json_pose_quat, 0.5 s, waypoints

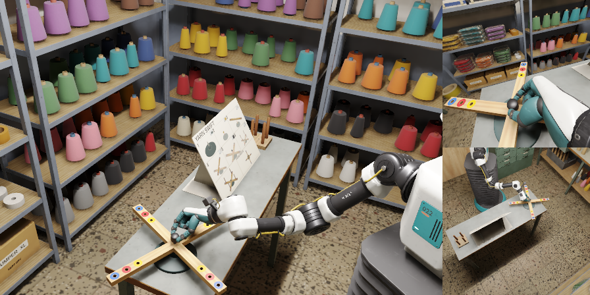R 587 -498 92, 70 6 -71, 9 -100 0, 11, tips 16 29 124, 15 64 125, 7 45 62, -10 43 56, -22 42 51. Base. Camera 996 403 1044, -45 -72 -52, -87 50 6
{"arm": {"position": [0.587, -0.498, 0.092], "rotation": [0.017, -0.923, -0.043, -0.382], "gripper": 0.011, "thumb": [0.016, 0.029, 0.124], "index": [0.015, 0.064, 0.125], "middle": [0.007, 0.045, 0.062], "ring": [-0.010, 0.043, 0.056], "little": [-0.022, 0.042, 0.051]}, "base": [0.000, 0.000, 0.000]}

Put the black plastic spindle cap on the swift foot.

{"arm": {"position": [0.587, -0.498, 0.080], "gripper": 0.000, "thumb": [0.019, 0.056, 0.113], "index": [0.020, 0.037, 0.114], "ring": [-0.011, 0.043, 0.056], "little": [-0.021, 0.041, 0.051]}}
